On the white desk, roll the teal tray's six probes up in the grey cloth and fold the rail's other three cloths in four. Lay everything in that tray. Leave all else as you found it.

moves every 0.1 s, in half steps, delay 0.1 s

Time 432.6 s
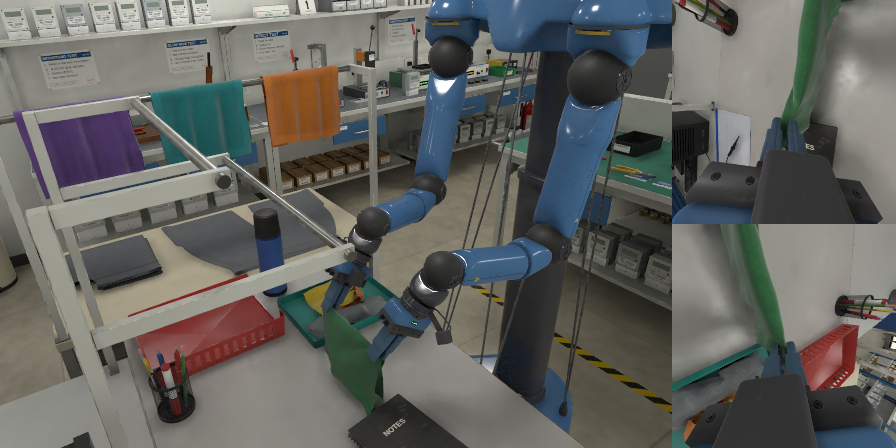C526 R488672487451582471430443457009e559633571 L512672446441580489570557542011e614637493

R519508511 L519508511499500497500
R519512511501500498500 L517510510
R517512510502500496500 L519512511501500498500
R517512510 L519514511501500498500
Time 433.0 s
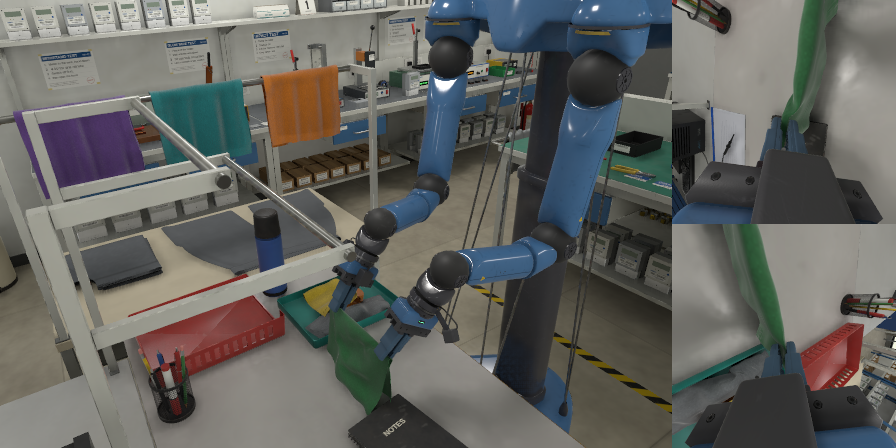C526 R492674490451582471430443457009e562635574 L516674448442581489571557542011e617637496

R519512511501500498500 L517512510501500498500
R519512511501500498500 L519512511501500498500
R519512511 L519512511499498497500
R519512511501500498500 L517512510500498496500
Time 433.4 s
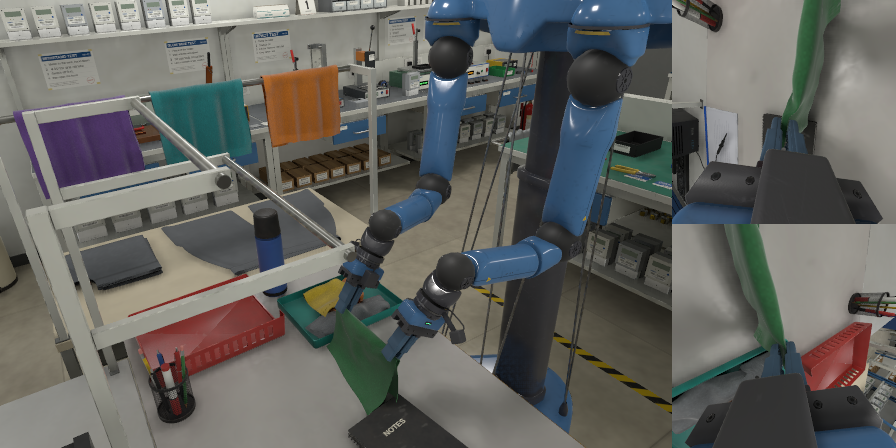C526 R496677492453583472429445457009e564636577 L520677451443582489572555543011e621638498

R519510511502500496500 L519512511
R519510511 L519510511501500498500
R519510511501500498500 L519508511499500497500
R521508512501500498500 L521508512500500496500
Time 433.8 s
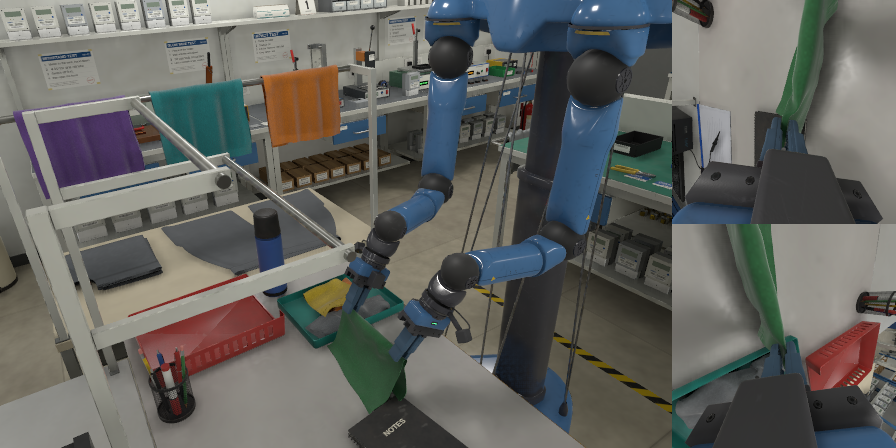C526 R500680494454584473428447456009e566637580 L524680453445583489573554543011e625638500

R521506512502500496500 L521506512
R521506512 L521506512501498498500
R519506511501500498500 L522508510500498496500
R519508511502500496500 L520506509
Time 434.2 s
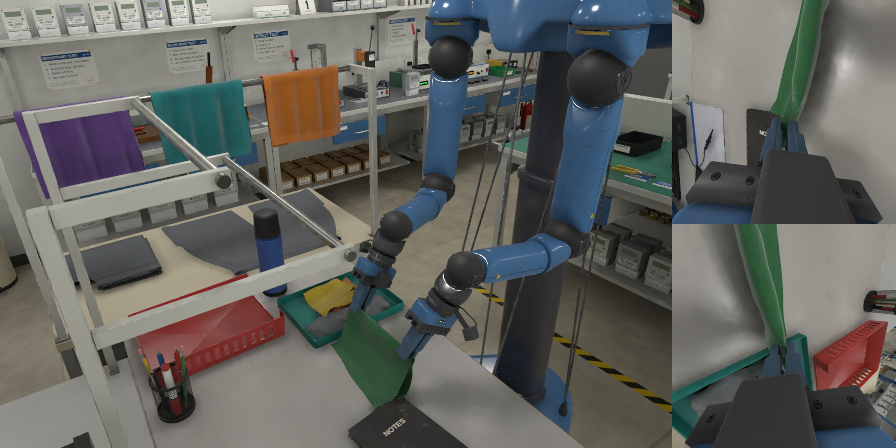C526 R504681497456586473427448456009e568637583 L529681456447584489573552544011e628639502

R519508511 L519506511499500497500
R519508511503500499500 L519508511500498496500
R519508511504500497500 L519510511
R518510509503500495500 L517512510502500496500
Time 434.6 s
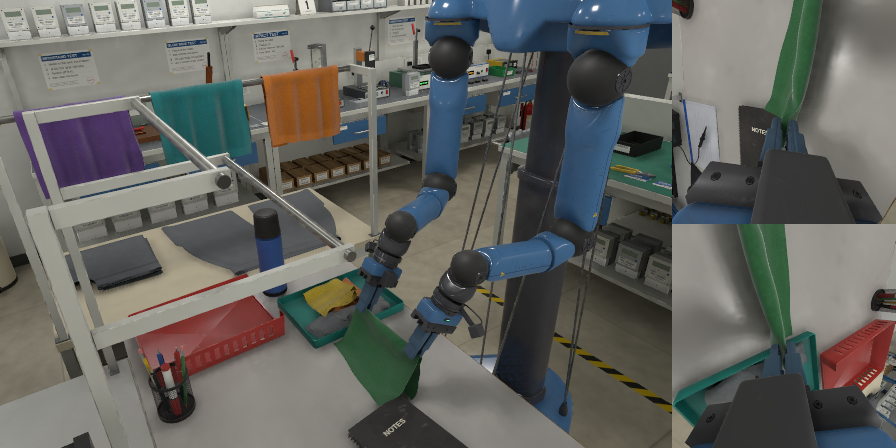C526 R509683499457587475426450455009e570638585 L533683458450586488575550544011e632639504

R516512508503500495500 L518512509503500495500
R515514510503500495500 L516512508501498494500
R515514510503500495500 L516512508501498494500
R516512508 L515512510503500495500
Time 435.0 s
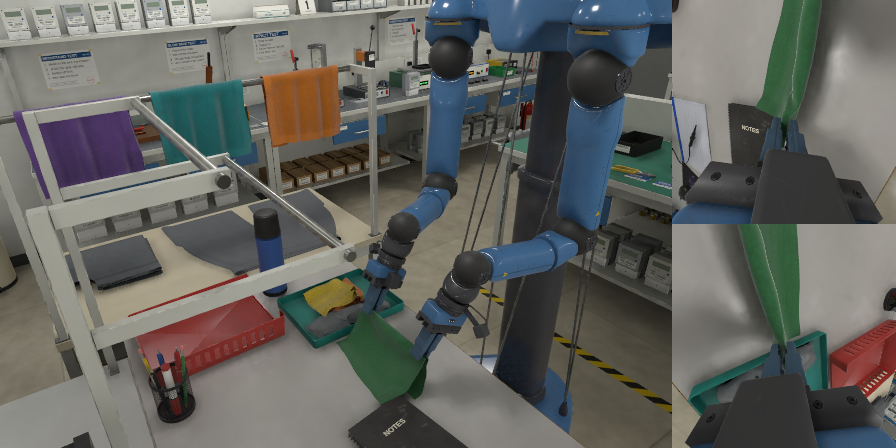C526 R512686501461589476424454454009e571638587 L537686460453588488576547545011e634638506

R516512508504500497500 L515514510503500495500
R516514508504500495500 L516514508501500494500
R516516508503500495500 L516514508501498494500
R515516510503500495500 L516514508501498494500
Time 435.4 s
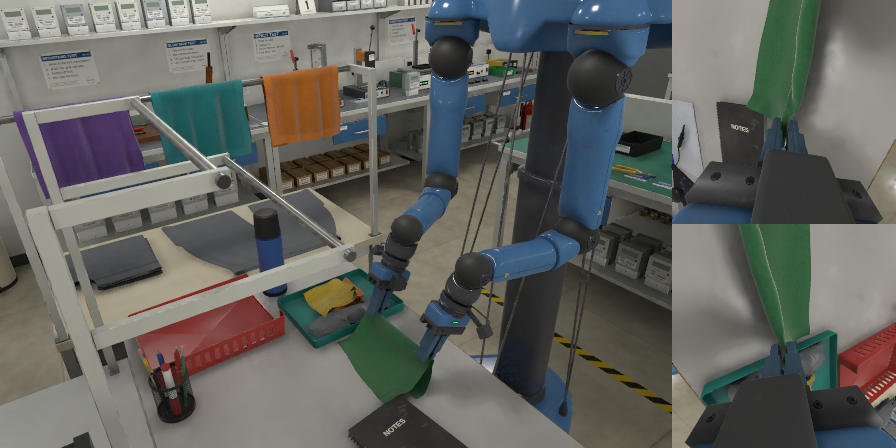C526 R516689503463590479423457453009e571638588 L540689462457590489578543546011e635638506

R517514510503500495500 L515514510503500495500
R517514510503500495500 L517514510503500495500
R515514510503500495500 L518516509501500494500
R515514510503500493500 L518516509501500494500
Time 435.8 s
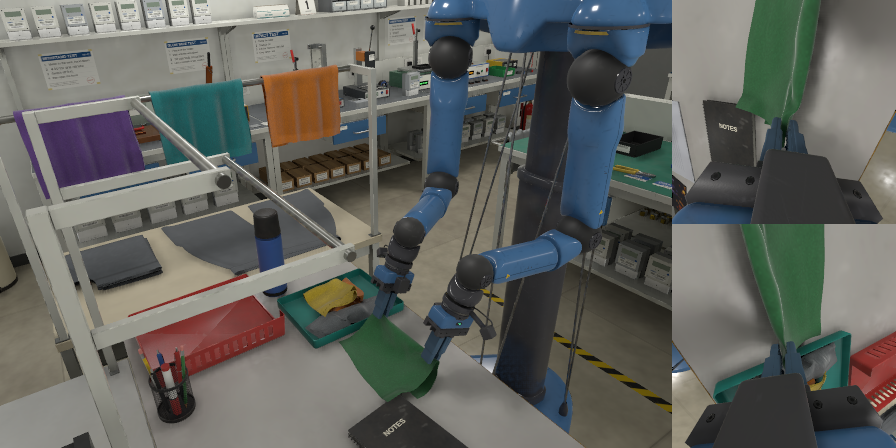C526 R519692505467592480421462452009e572638589 L544692464461592490579538547011e637638507

R517514510505500494500 L517514510502498492500
R517514510504500495500 L515514510502498492500
R517514510503500495500 L515516510503500495500
R517516510503500495500 L517516510503500495500
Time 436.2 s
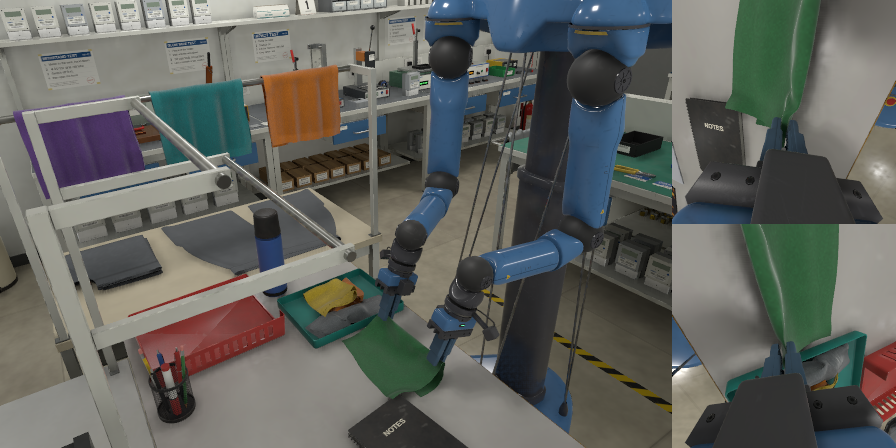C526 R523695507471594483420466451009e573638590 L548696466467594491581534548011e638638508

R517516510503500495500 L517514510501500494500
R517516510503500495500 L517514510502500492500
R517516510503500493500 L519516511503498493500
R517516510505500494500 L519516511503498495500
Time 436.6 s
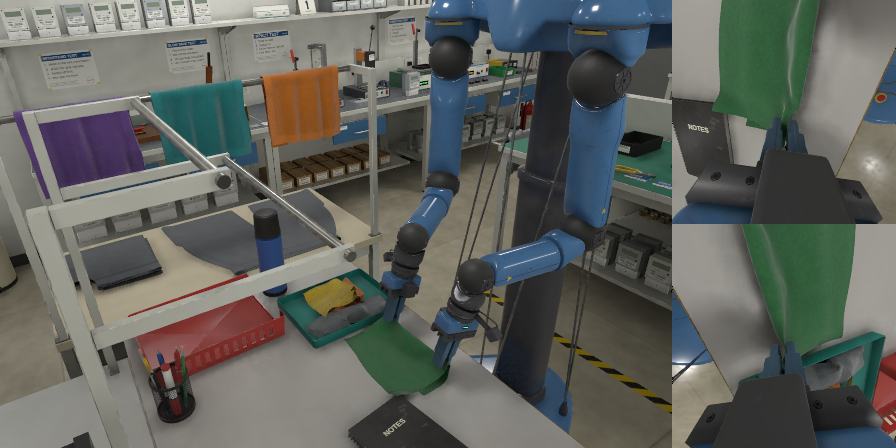C526 R527699510475596485418471450009e573638592 L551699468471595492583529549011e640638508

R517514510504500495500 L517516510501500494500
R519514511503500495500 L515516510501500494500
R514512509 L512512508
R505506504501500498500 L505504504501500498500
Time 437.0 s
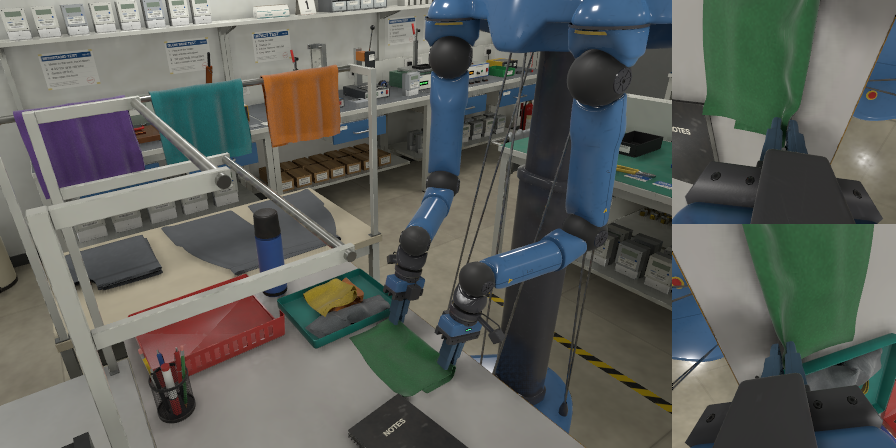C526 R530702512479597488417476450009e574638592 L555703470475597493583525550011e641638509

hold
hold
hold
hold
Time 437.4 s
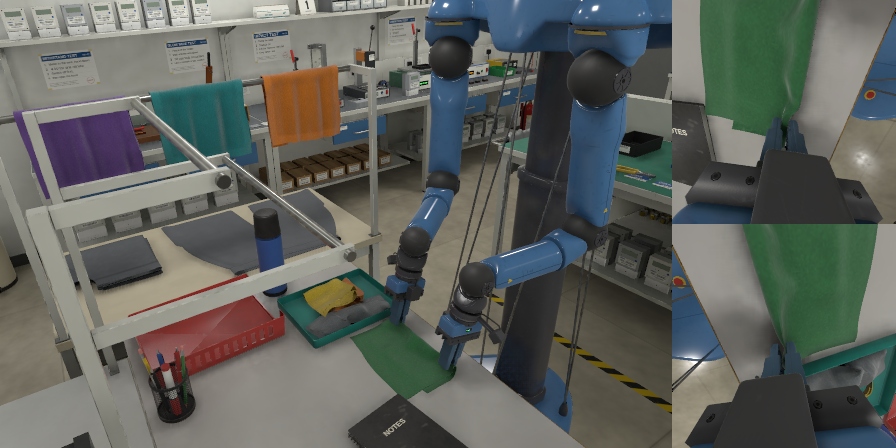C526 R531703512479597488417476450009e574638593 L555703471476597494583524550011e641638509

hold
R498500499
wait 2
R500498500500500500507 L501498498500500500506
R500498500501500498510 L503498499499500497510
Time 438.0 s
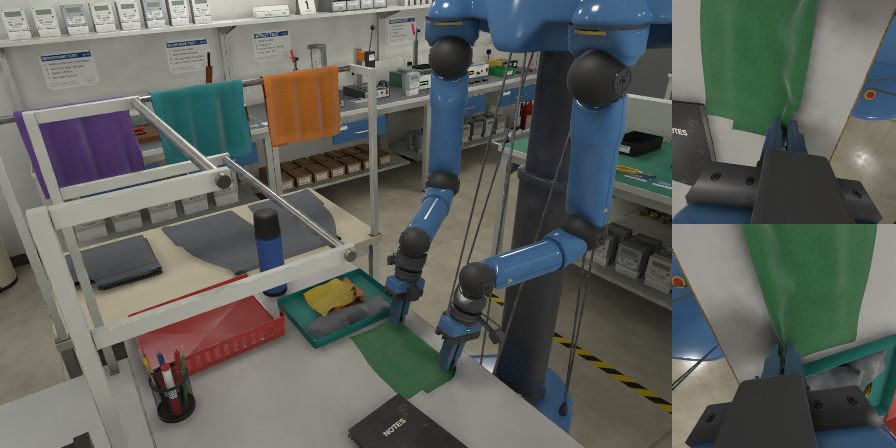C526 R530703512479597488417476450009e574638592 L555703471476597494583524550011e641638509

R502498501501500498504 L502498501
R502496501501500498511 L500498500499498497509
L500496500
R500496500 L502496501
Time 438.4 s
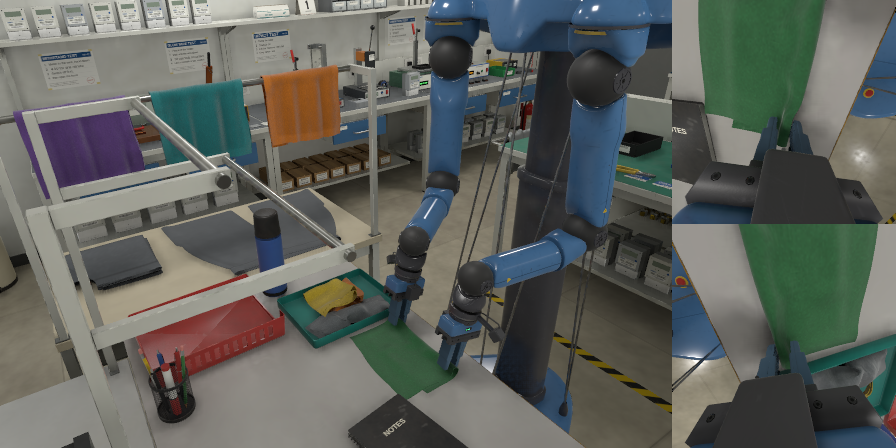C526 R531702512481597489417478449020e574638592 L556703470478597493584523550021e641638508

R504496502501500498500 L505498503501500498500
R507498503 L507498503500500496500
R511498505502500496500 L510496507500500496500
R514496509 L512496508499500497503
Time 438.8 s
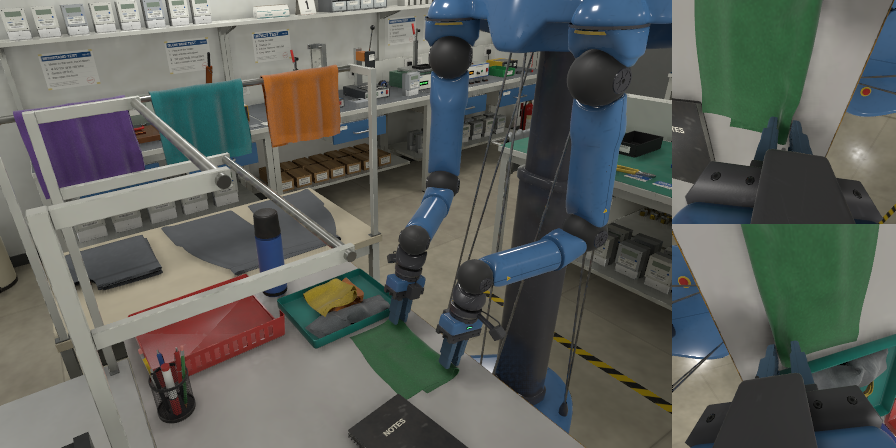C526 R532702513482598489416479449020e574638592 L557702471480598493584521550020e641638508

R512496508501500498500 L513498506500500496500
R508496506504500497503 L509496504
R504490502 L503488504502500496500
R501482498502500496504 L501482503500500496505
